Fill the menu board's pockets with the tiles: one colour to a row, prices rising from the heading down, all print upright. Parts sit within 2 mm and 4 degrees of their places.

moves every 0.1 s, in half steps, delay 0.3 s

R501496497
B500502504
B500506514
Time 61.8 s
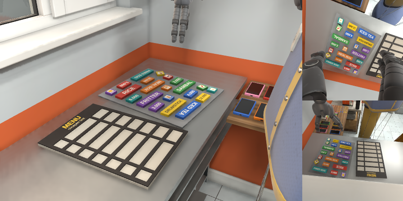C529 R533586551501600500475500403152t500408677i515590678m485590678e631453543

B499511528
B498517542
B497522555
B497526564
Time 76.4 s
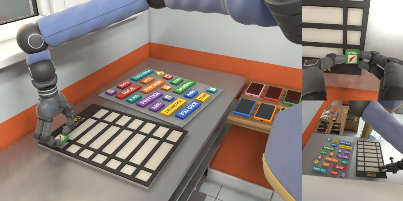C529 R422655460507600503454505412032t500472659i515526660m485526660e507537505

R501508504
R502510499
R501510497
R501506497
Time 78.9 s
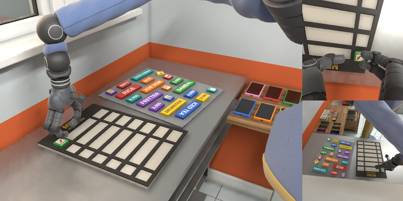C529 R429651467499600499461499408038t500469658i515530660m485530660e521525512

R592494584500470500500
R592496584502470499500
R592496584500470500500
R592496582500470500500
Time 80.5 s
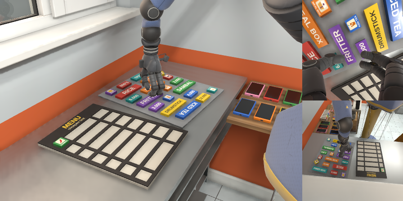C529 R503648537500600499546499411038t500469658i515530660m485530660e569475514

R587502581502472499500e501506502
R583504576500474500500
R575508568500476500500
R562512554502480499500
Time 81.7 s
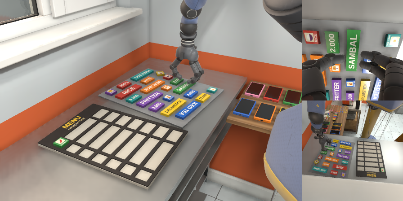C529 R542653574500600500580500440038t500469658i515530660m485530660e571473513

hold
R497496497
R495496497
hold
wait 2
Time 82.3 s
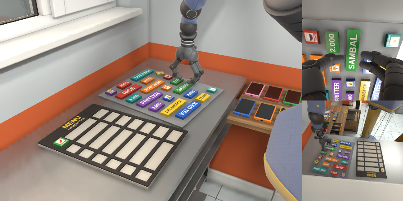C529 R542653573500600500580500440038t500469658i515530660m485530660e571473513

R501508497
R501518497
R502524499
R502526499
R501524497e495536512
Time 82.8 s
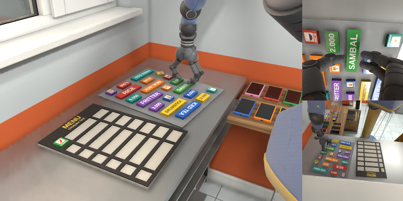C529 R542654573500600500580500440038t500469658i515530660m485530660e570474513

R501516497501500502500e499532511
R501506497e492522507
Re487516504
hold
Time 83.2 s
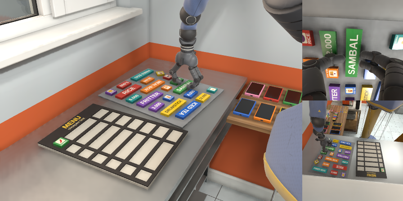C529 R542660574500600500580500440038t500469658i515530660m485530660e569479515

hold
Rt500506500i500495500m500495500
hold
Ri500495500m500495500
Rt500500499i500499499m500499499
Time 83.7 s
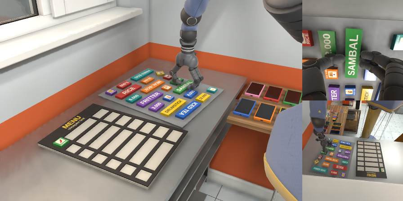C529 R542661573500600500580500440038t500469658i515530660m485529660e569479515

Rt500502498i500498498m500498498
Rt500504497i500497498m500497498
R499492498t500505498
R499484498t500506498i500496499m500496499
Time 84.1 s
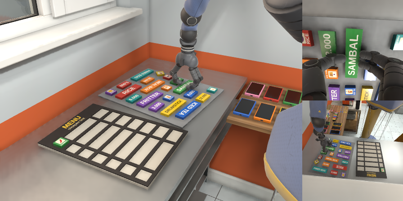C529 R542661573500600500580500440032t500471659i515527660m485526660e569479515

R499476496
R494474494
R484474484i500495499m500495499
R470478472500498500500
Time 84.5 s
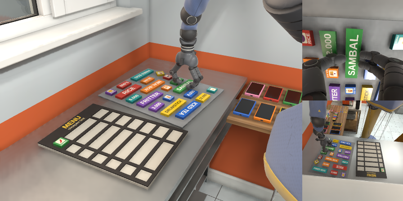C529 R542659573500600500580500440032t500472659i515527660m485527660e570479515

R455480460
R437484449500498500500e487500500
R422486435500496500500e486506502
R413488425501496502500
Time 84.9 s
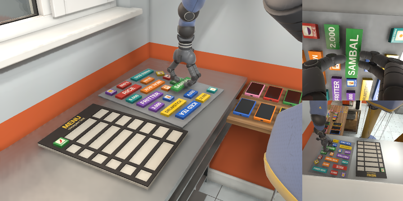C529 R538655570500600500581500441032t500472659i515526660m485526660e570474513

R405492421501496502500
R405496420499496503500
R405498420499496503500
R404496418e467530509
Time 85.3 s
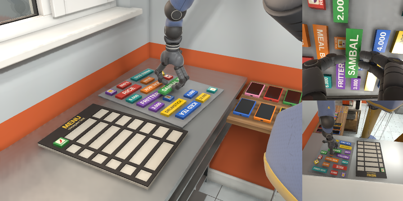C529 R521653556499600501582501443032t500472659i515526660m485526660e569472513

R404496418500496500500e468536510
R405496420501494502500
R405498420
R405498420501496502500
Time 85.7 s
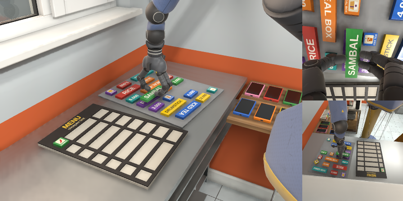C529 R501653539498600501583502445032t500472659i515526660m485526660e563474513

R404496418499496503500
R407496421499496503500e457556510
R406496419501496502500e455564510
R406496419501496502500
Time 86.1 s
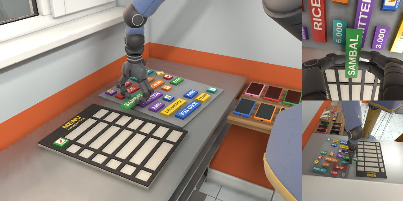C529 R480653523497600501585503448032t500472659i515526660m485526660e556480515

R405496420501496502500
R407498421501496502500
R410498424501496502500
R418498430
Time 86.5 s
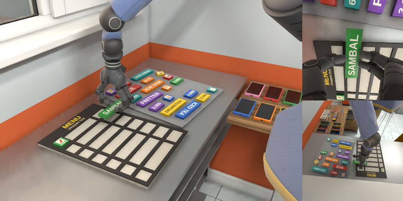C529 R460653506496600501587504451032t500472659i515526660m485526660e547491516

R430498439501498502500
R446500450
R462500466501498502500
R477498476500498500500
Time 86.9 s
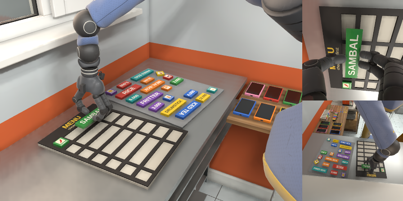C529 R442653491495600501588505452032t500472659i515526660m485526660e536505516

R487496485
hold
hold
hold
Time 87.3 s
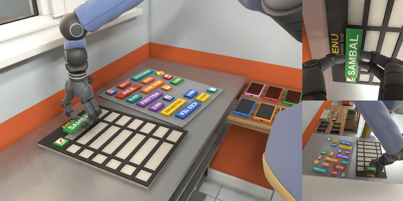C529 R434654484495600501589505454032t500472659i515526660m485526660e529514515

hold
R504496499
R506496500
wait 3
R502506499
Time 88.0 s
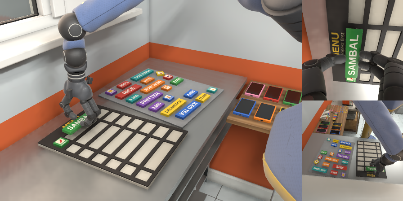C529 R434654484495600501589505454032t500472659i515526660m485526660e529515515

R502516499499500498500
R502520499
R501516497
R503510497
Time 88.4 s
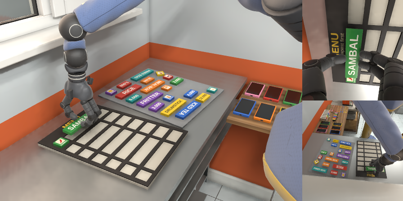C529 R434655484495600501589505454032t500472659i515526660m485526660e529515515

R504504499
R504500501500500500500
R504498501499500498500
R502500499498500494500
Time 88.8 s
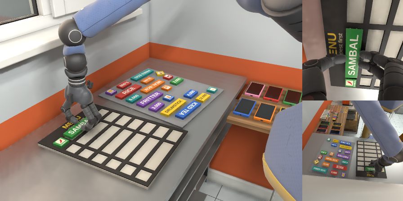C529 R434659484496600500589504454032t500472659i515526660m485526660e527517515

R500504500499500490500
hold
hold
hold
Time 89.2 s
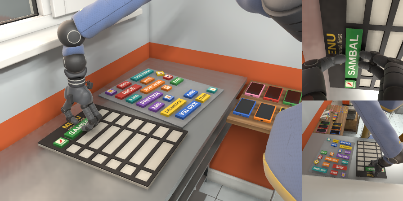C529 R434660485499600499589501454032t500472659i515526660m485526660e526518514

Rt500505498i500497499m500497499
R502494499t500502499i500499500m500499500
R502490499t500499500i500501500m500501500
R504482499t500497500i500502500m500502500
R507470502i500503500m500503500
